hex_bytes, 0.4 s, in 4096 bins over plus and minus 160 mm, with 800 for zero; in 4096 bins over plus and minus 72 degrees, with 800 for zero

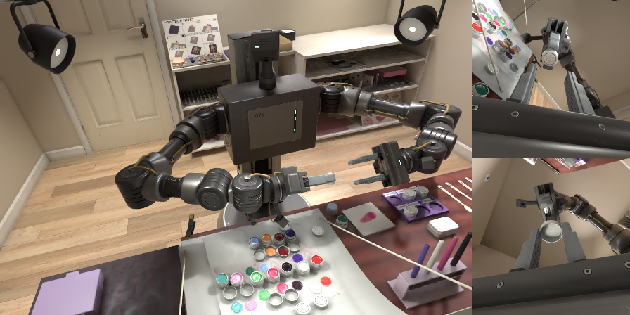R 189 473 563, 97 8 24, -22 70 67, 31. L 273 472 584, -97 0 -23, -16 -71 69, 41. Base. Camera 623, -5 57 82, 100 8 0

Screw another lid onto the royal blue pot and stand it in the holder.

7EF7F88EA82B7E3806C0A800800800800800800A00800800800
